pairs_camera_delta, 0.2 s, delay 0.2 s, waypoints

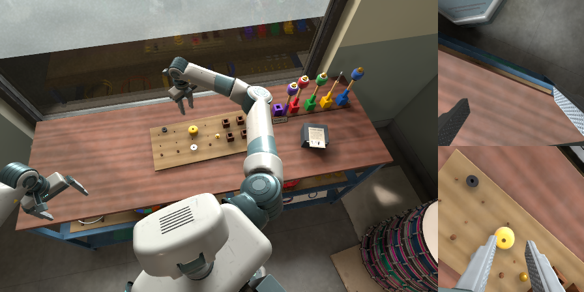R -157 -182 1250, 2 49 87, 69 -64 35, 44. L -561 216 946, 1 49 87, -74 59 -32, 128. Base. Camera 1176, -1 -49 -87

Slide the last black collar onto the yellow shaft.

R: position x=-129 y=+62 z=+70 rotation rx=+0.0 ry=-13.0 rz=-22.1 | L: position x=+0 y=+0 z=+0 rotation rx=+0.1 ry=+0.0 rz=+0.0 | base forward=+0 left=+0 turn_left=+0.0
